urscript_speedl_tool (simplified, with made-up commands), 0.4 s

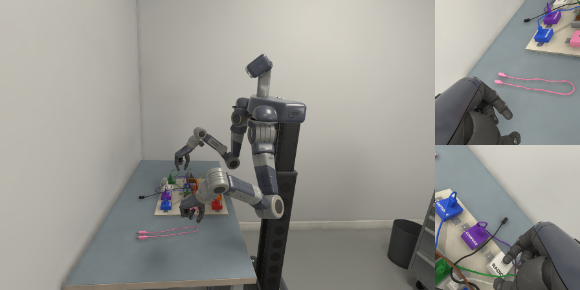R -184 521 1295, 0 100 0, -91 0 -41, 11, tips 15 28 124, 15 65 126, 7 44 74, -10 40 66, -21 39 59. L -61 520 789, 7 99 12, 88 0 -48, 9, tips 14 -30 124, 15 -64 125, 6 -44 74, -10 -40 66, -21 -39 60. Base. Camera 1485, 1 27 96, 100 -5 0

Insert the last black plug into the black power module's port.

right: speedl(in_tool([0.002, 0.021, -0.008, -0.01, 0.07, 0.21]), a=5)
right: rq_move(226)
right: set_thumb([0.000, 0.000, 0.000])
right: set_index([0.000, 0.000, 0.000])
right: set_middle([0.000, 0.000, 0.000])
right: set_ring([0.000, 0.000, 0.000])
right: set_little([0.000, 0.000, 0.000])
left: speedl(in_tool([0.000, 0.001, 0.000, 0.00, 0.00, 0.00]), a=5)
left: rq_move(231)
left: set_thumb([0.000, 0.000, 0.000])
left: set_index([0.000, 0.000, 0.000])
left: set_middle([0.000, 0.000, 0.000])
left: set_ring([0.000, 0.000, 0.000])
left: set_little([0.000, 0.000, 0.000])
set_base([0.000, 0.000, 0.000])
